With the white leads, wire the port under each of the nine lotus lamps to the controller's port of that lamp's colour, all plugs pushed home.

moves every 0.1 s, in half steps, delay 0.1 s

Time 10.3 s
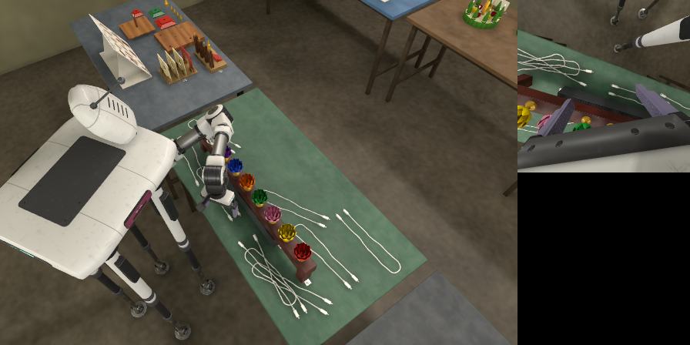C555 R453799412500600500408500539110e449765499

hold
R500496500
R500484500e500484500
R500466500e500466500
R500452500e500454500
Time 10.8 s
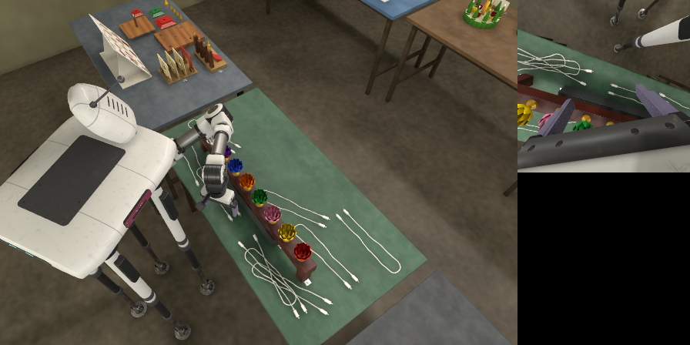C555 R453796412500600500408500539110e449763499

R500446500e498450499
R500450500e499452497
R500456500e501456498
R500458500e500456500
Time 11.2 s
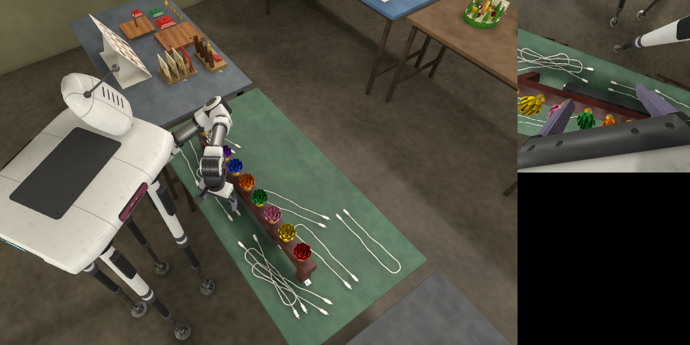C555 R453785412500600500408500539110e448753498

R500458500e500458500
R500460500e500460500
R500468500e502464501
R500484500e502476501
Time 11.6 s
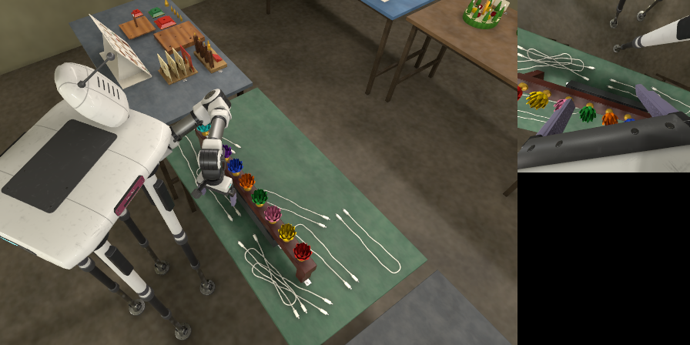C555 R453776412500600500408500539110e449742498

hold
R500500500
hold
hold
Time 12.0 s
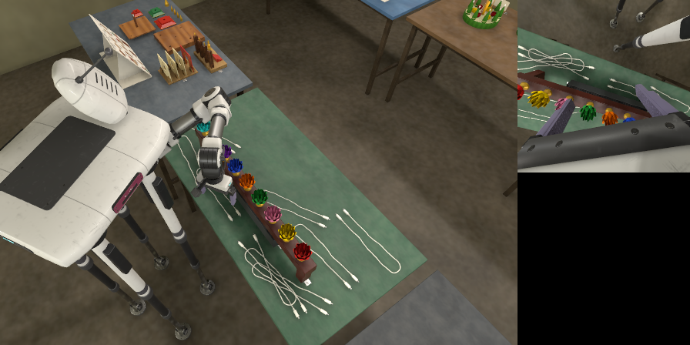C555 R453776412500600500408500539110e449741499

hold
B501502495
B503505485
B506510471
B509514458
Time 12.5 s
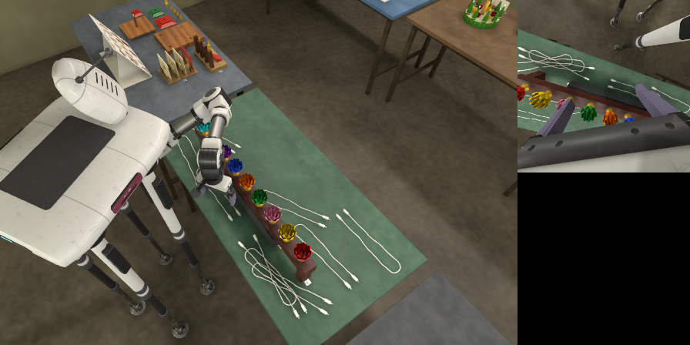C555 R452775411500600500409500542110e451741496

B512518446
B513521438
B515523432
B516524428
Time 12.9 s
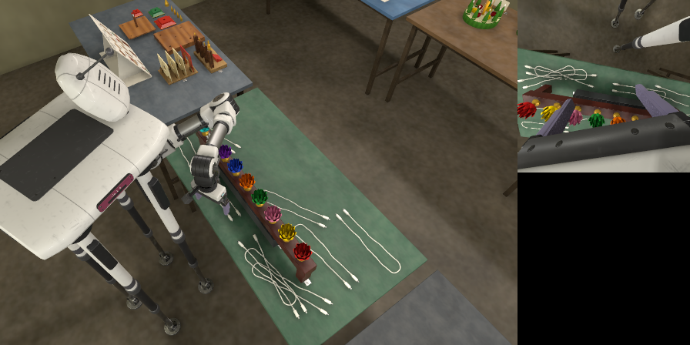C555 R447775403500600500416500554110e458741489

B516523427
B515522430
B514521436
B512519444
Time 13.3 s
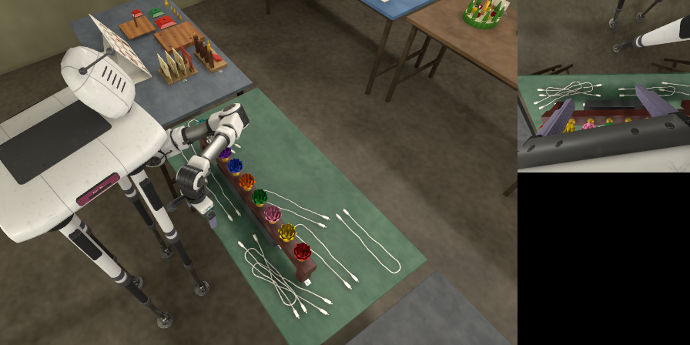C555 R439775393500600500429500571110e468741474

B509515454
B507511466
B504507480
hold
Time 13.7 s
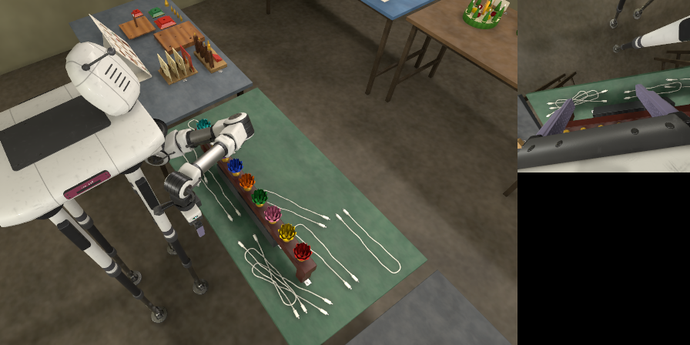C555 R432775387500600500440500580110e472741463

hold
hold
hold
hold
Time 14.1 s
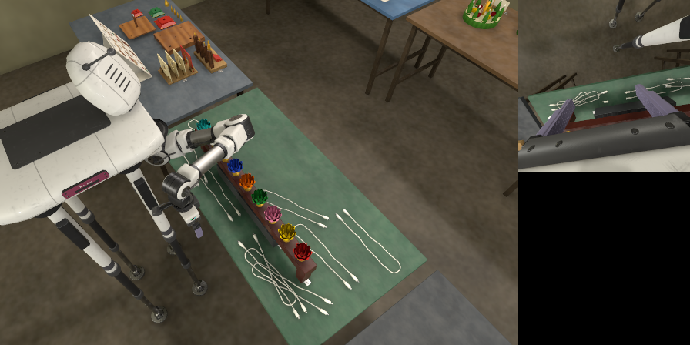C555 R431775387500600500441500581110e472741463

hold
hold
R514500508500500500460
R530500517499498502460
R544500524497494505460
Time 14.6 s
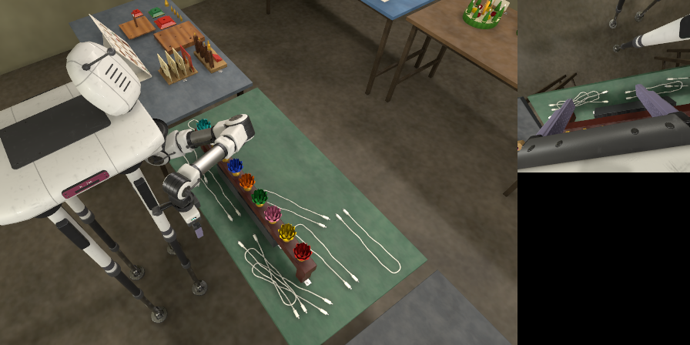C555 R432775387500600500441500581110e472741464

R554500530493490508500
R568500538492488509460e498510586
R576500545491486511460e492510596
R583500549490484510460e485510600
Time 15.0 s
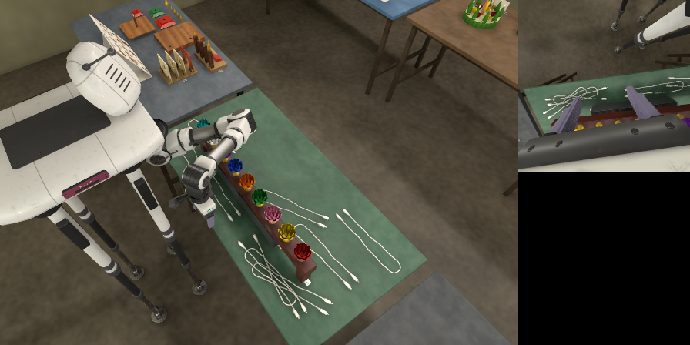C555 R444775394495600496436500577073e473745477

R585502548489484512460e481512595
R587502549489484512468e483522580
R587500549489484512500
R589500550490484510500
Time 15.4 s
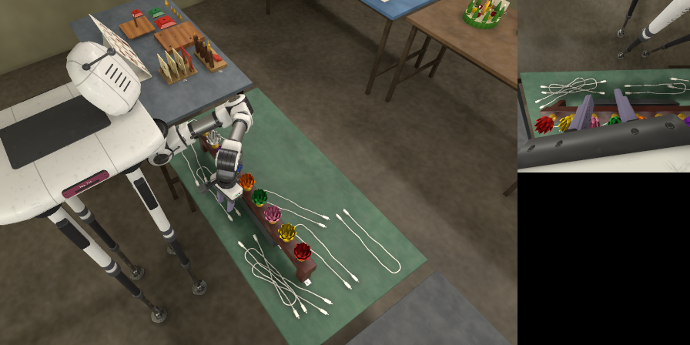C555 R462776405487598486427500569031e470749497

R589502550488484509500e477510558
R587502549488484509500e474502554
R587500549486484508500
R590502548486484508500
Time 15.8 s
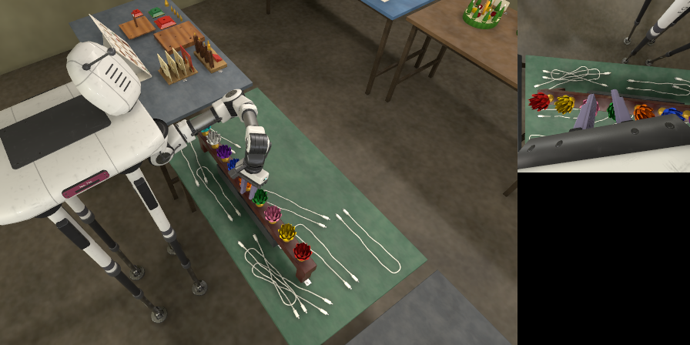C555 R481776416481595476420500560028e466753509

R589504550486484508500
R587502549486484508500
R587502549486484508500
R589504550486484508500
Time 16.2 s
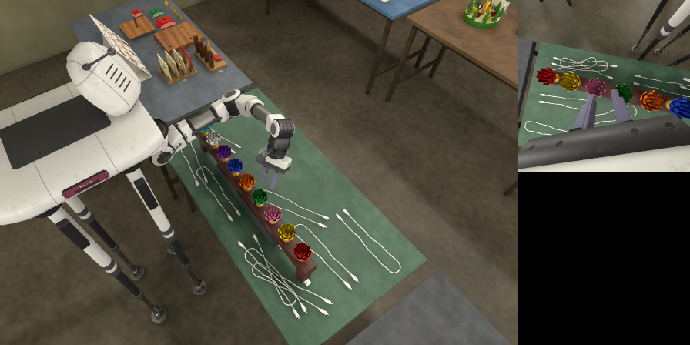C555 R502776428479590461412500548028e464761515

R589504550487484507500
R589504550485484506500
R589504550485484506500
R588506547486484504500
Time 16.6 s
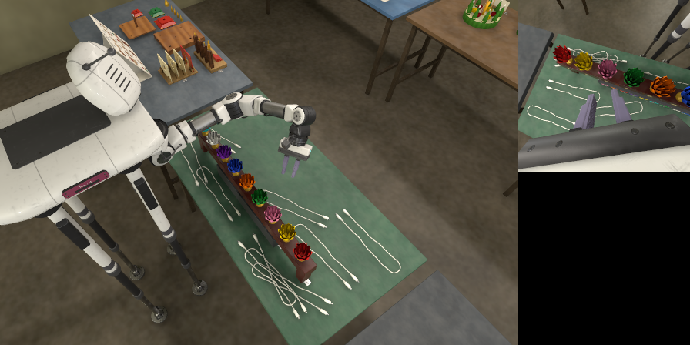C555 R521777440479584449407500538028e465765514

R583508544488486505500
R576508540489488503500
R565510535490490501500
R552512527495492502500
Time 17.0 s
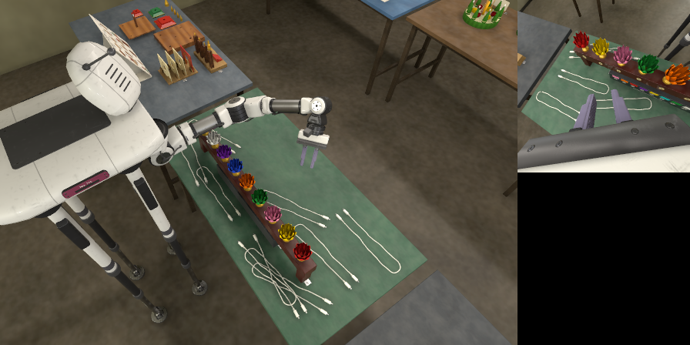C555 R536779449481578441404499529028e468765510

R538512519497496501500
R522510510
R510510506
R505506503
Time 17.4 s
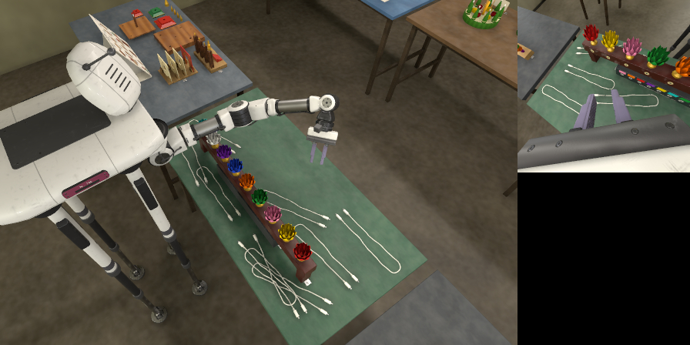C555 R545781454483576438403500526028e470764504

hold
R501502498
hold
R500500500
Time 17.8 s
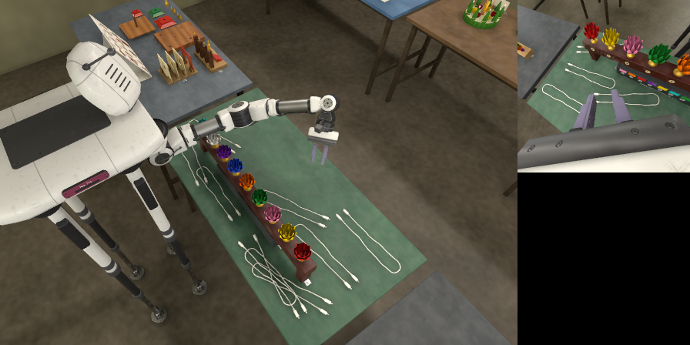C555 R546782454483576438403500526028e471764503

hold
R500500500
R500506496499498497500
R500512491497494496500
R502514485496488495500
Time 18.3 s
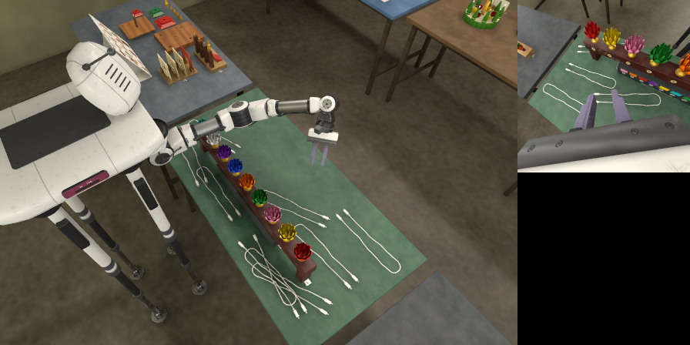C555 R546783453486576437403502524028e470766505

R504514481494482494500
R503512474493476492500
R504512472491470491500
R503508470492466493500
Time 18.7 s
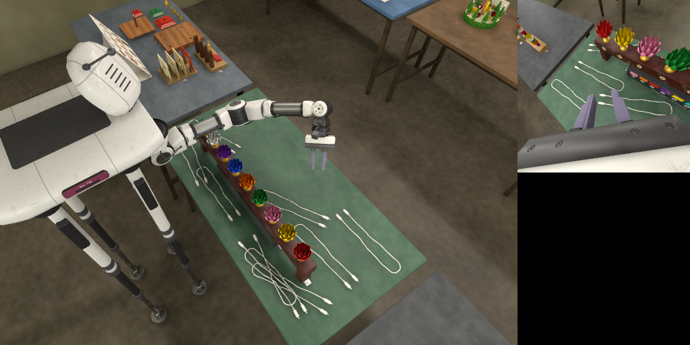C555 R546786448499574433401507510028e467771512

R504506468493466501500
R503504463494472510500
R502504460496476519500
R502504455501480523500
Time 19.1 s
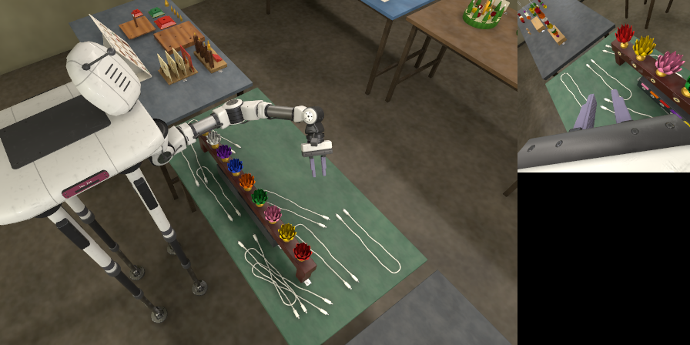C555 R547788440512571431401502485028e464775517

R500502454501480526500
R501504453502476522500
R504506456504472514500
R504506461502472508500
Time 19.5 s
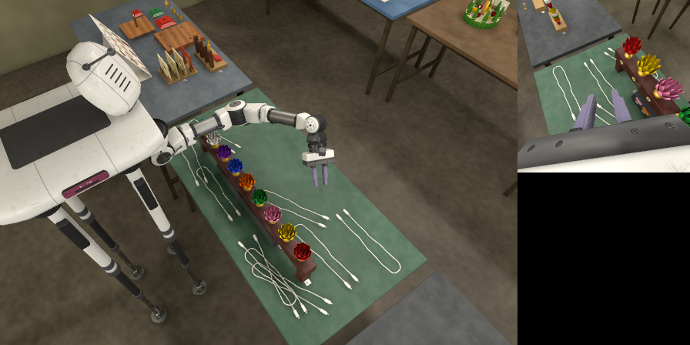C555 R548788430513574434406487467028e467771512

R503506465502476505500
R503506470502480505500
R504506472500484504500
R505504480501488503500
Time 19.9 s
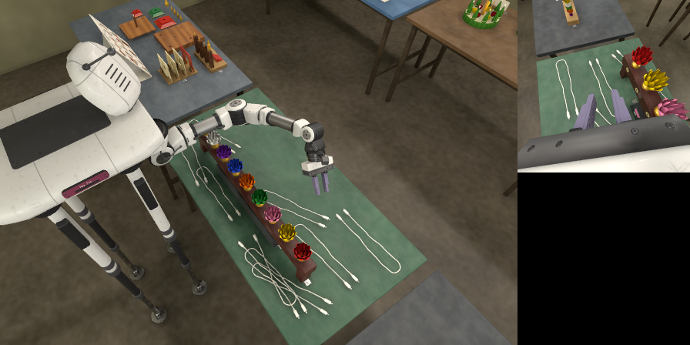C555 R549790424519576437413484454028e467769511

R503504486501494503500
hold
hold
hold
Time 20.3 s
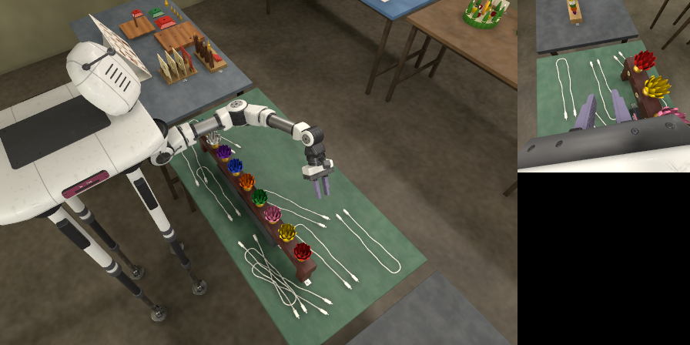C555 R549790421520576438415483450028e468769510

hold
hold
B505495500
R500500500500498500500 B513486500
B523477500
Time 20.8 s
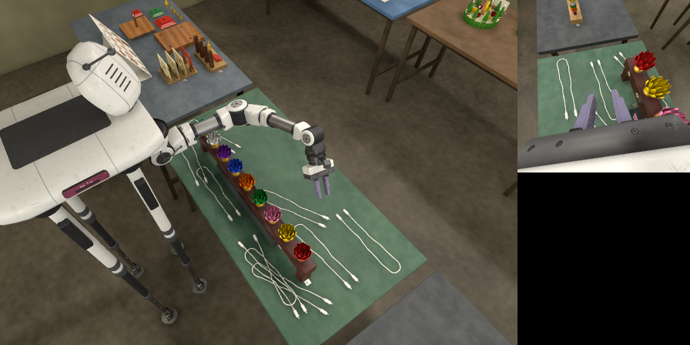C555 R550790421521576438415483450028e469769510

B530470500
B533466500
B533465500
B531468500
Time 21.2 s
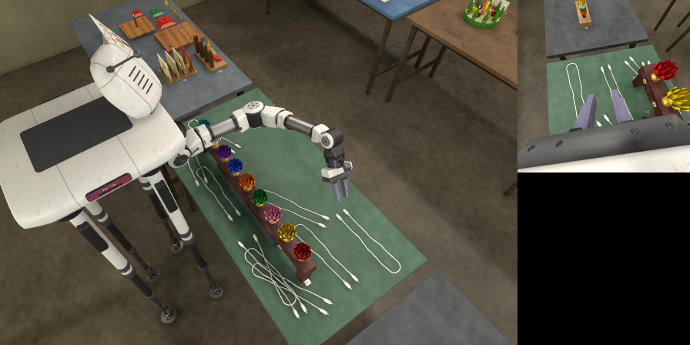C555 R572790417521576438415483450028e490769506

B526474500
B517482500
B508492500
hold
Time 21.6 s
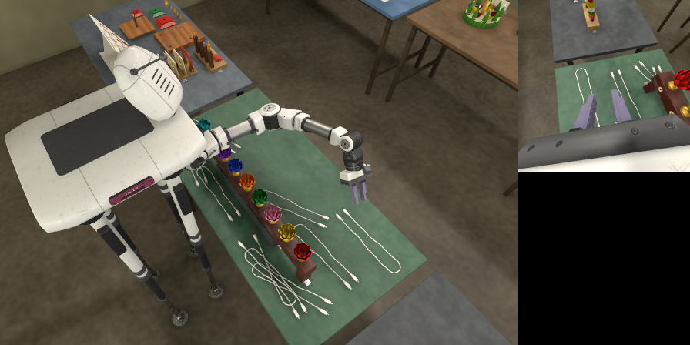C555 R584791415521576438415482450028e501769504

hold
hold
hold
hold
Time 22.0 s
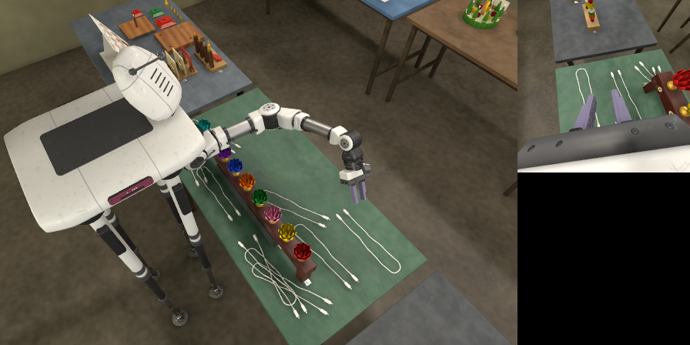C555 R583790416521576438415483450028e501769504

hold
R497502485502496501500
R494506467503490502500
R490512448505484503500
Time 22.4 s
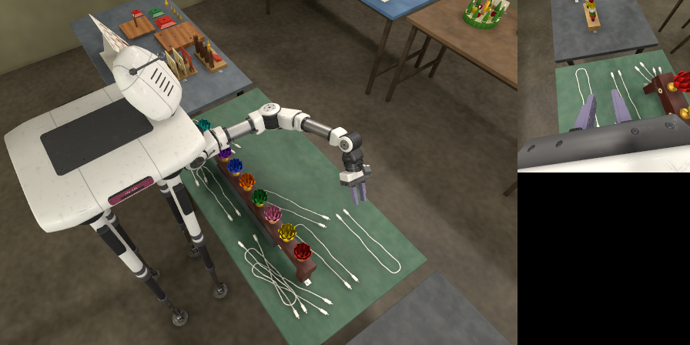C555 R583791413522577440417483448028e502768503

R487520438505480503500
R484534427506478501500
R486550423507478499500
R488566424507478495500
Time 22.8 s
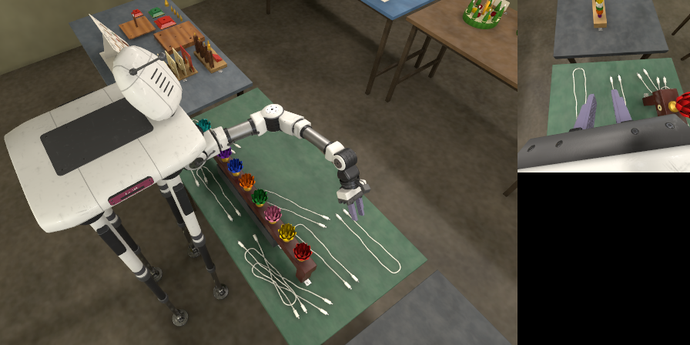C555 R580797399529580447426484435028e504765498

R487580433507478492500
R487588445505480487500
R491594454504482481500
R493598464500490479500
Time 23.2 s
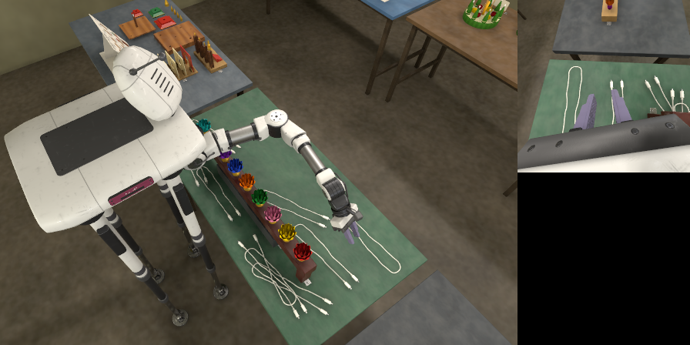C555 R578817385545578457437494423028e508765488

R494600469496500479500
R498600478494510483500
R499596486494518490500
R502584492496520495500
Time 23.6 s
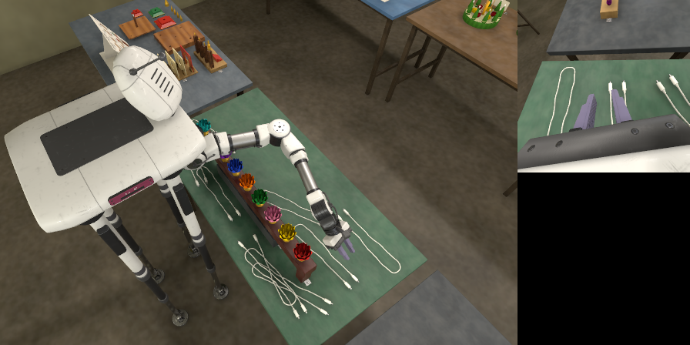C555 R577836380552572453433499426028e509774487

R506568494498516499500
R505550496500510500500
R503538495501506498500
R504524497
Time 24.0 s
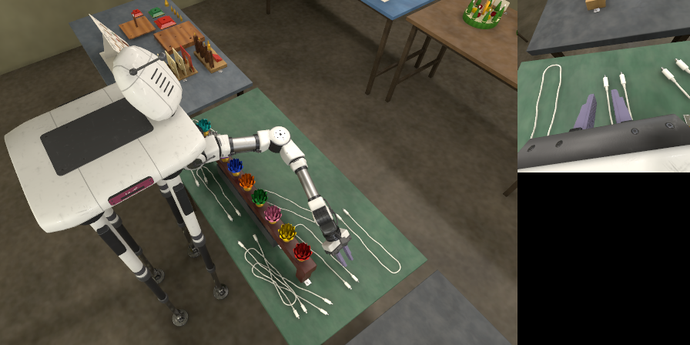C555 R577849378547571447426499433028e508784486

R503516499
R502508501
R500504500
hold
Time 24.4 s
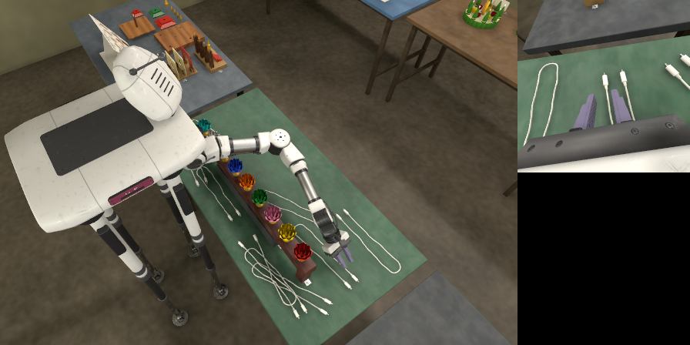C555 R578853378547570447425500434028e508787485

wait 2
R504502493
R511508485
R516516475502504501500
R520522468
